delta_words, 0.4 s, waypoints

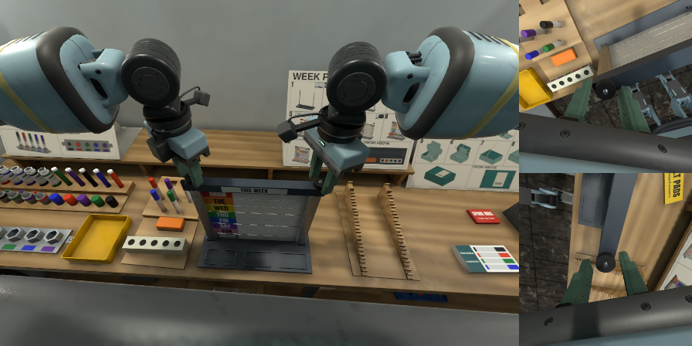R 125 333 280, 0 100 -1, -37 1 93, 36. L -145 333 294, 0 100 -1, 78 -1 -63, 36. Base. Head 4 48. Camera 627, 0 74 67, 100 0 0

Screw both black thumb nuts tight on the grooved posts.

R down 1 ccw 54 L away 1 ccw 54 B500500500
